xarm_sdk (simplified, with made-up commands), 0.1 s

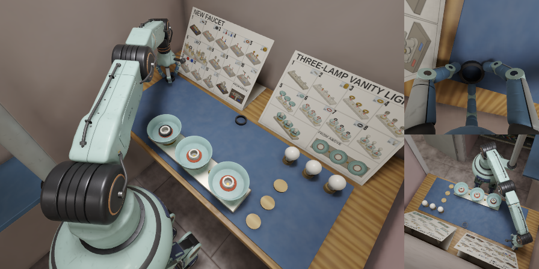R 527 453 29, -1 0 -100, -99 15 1, 49, tips 0 -32 146, 28 16 146, -28 17 146. Base. Camera 41 -279 743, 39 42 -82, 69 -72 -4
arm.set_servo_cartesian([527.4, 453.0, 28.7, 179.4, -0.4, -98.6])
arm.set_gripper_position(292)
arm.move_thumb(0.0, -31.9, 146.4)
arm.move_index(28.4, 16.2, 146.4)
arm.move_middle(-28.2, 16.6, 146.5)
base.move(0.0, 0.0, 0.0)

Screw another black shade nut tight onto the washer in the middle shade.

arm.set_servo_cartesian([527.5, 453.1, 25.7, 179.7, 0.1, -98.6])
arm.set_gripper_position(291)
arm.move_thumb(0.0, -32.9, 146.4)
arm.move_index(28.4, 17.2, 146.4)
arm.move_middle(-28.2, 15.6, 146.5)
base.move(-0.1, 0.0, 0.0)
